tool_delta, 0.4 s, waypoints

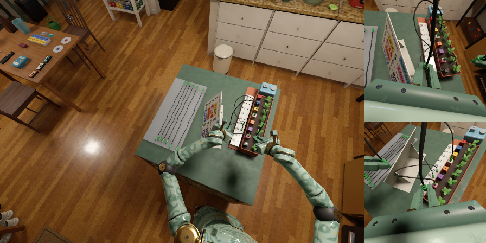R 340 945 319, -25 70 67, 94 0 35, 12. L 185 945 383, 47 71 53, 75 0 -66, 12. Base. Camera 2093, -8 90 42, 100 9 0

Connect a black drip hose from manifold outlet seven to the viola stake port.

R484482481497500503488 L440558539499500501488 B500500500
